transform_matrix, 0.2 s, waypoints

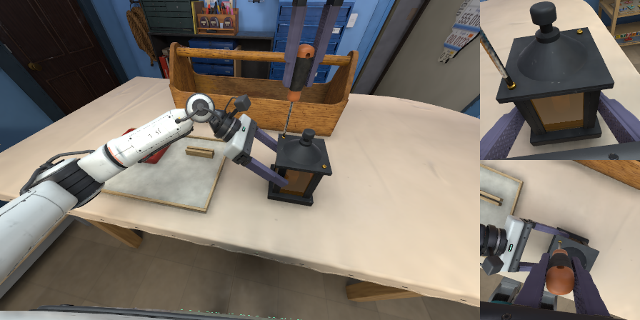R 497 -91 296, 0 0 -100, 10 -100 0, 32. L 451 -93 84, -11 -81 -57, -99 14 0, 102. Base. Camera 149 5 417, 69 4 -72, 6 -100 0
right matrix: 0.995 0.098 -0.003 0.497 0.098 -0.995 -0.002 -0.091 -0.003 0.002 -1.000 0.296; gripper: 0.032
left matrix: -0.078 -0.990 -0.114 0.451 -0.569 0.138 -0.811 -0.093 0.819 0.001 -0.574 0.084; gripper: 0.102
base: 0.000 0.000 0.000

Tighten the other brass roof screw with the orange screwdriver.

right matrix: 1.000 0.002 -0.003 0.498 0.002 -1.000 -0.002 -0.091 -0.003 0.002 -1.000 0.293; gripper: 0.000
left matrix: -0.079 -0.990 -0.113 0.451 -0.569 0.138 -0.811 -0.093 0.819 0.000 -0.574 0.084; gripper: 0.088
